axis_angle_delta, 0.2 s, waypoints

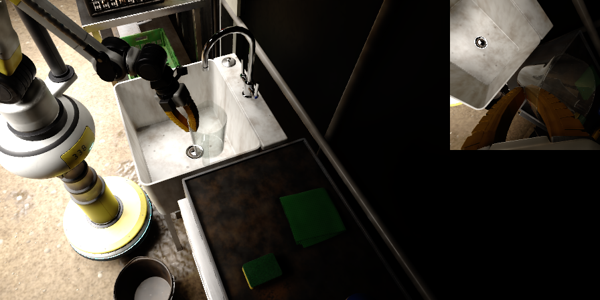R 529 149 542, 34 4 -94, 93 14 35, 2. Camera 866 -381 1342, -22 51 -83, 92 40 0

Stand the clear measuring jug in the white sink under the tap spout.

position: -4.4 4.1 -1.2; rotation: 0.20 0.04 -0.98 2.1; gripper: 0.0
